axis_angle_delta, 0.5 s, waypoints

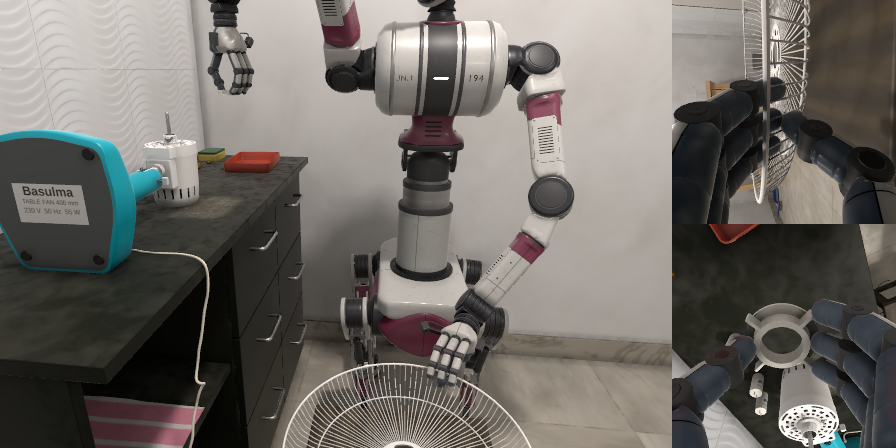R 150 -544 1111, 1 0 -100, 35 94 0, 37, tips 0 -28 145, 23 27 147, 0 26 146, -23 27 147. L 542 15 543, 88 -41 -25, -23 10 -97, 0, tips 0 7 144, 23 -8 148, 0 -8 148, -23 -8 148. Camera 1324 -117 1156, -94 -11 -33, -12 99 0

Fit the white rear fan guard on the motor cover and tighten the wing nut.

right position: -2.4 -2.1 7.4; rotation: 0.01 0.04 1.00 9.6; gripper: 2.3; thumb: 0.0 0.8 -0.2; index: 0.0 -0.5 -0.1; middle: 0.0 -0.4 0.0; ring: 0.0 -0.6 -0.1
left position: 0.0 0.0 8.2; rotation: -0.35 -0.94 -0.02 3.1; thumb: 0.0 -2.0 -1.1; index: 0.0 1.6 -0.8; middle: 0.0 1.7 -0.8; ring: 0.0 1.6 -0.7
